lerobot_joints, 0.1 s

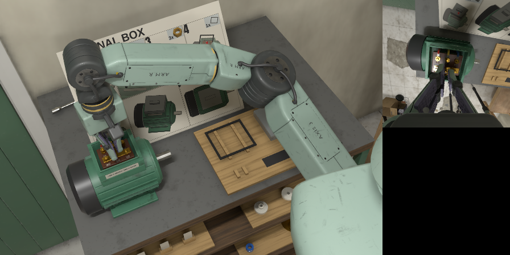R joints -17 115 -75 74 -69 110 -104, 511 463 1051, 0 1 -100, 37 -93 -1, 7. Torso joints 582. Base. Camera -112 332 1855, 62 -4 -78, -17 -98 -8
{"j1.pos": -17.0, "j2.pos": 114.9, "j3.pos": -74.8, "j4.pos": 73.8, "j5.pos": -68.9, "j6.pos": 109.9, "j7.pos": -103.7, "grip.pos": 6, "t1.pos": 581.9, "forward.pos": 0.0, "left.pos": 0.0, "turn_left.pos": 0.0}

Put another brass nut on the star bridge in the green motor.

{"j1.pos": -17.1, "j2.pos": 114.8, "j3.pos": -75.1, "j4.pos": 74.1, "j5.pos": -69.2, "j6.pos": 109.9, "j7.pos": -104.1, "grip.pos": 4, "t1.pos": 581.8, "forward.pos": 0.0, "left.pos": 0.2, "turn_left.pos": 0.0}
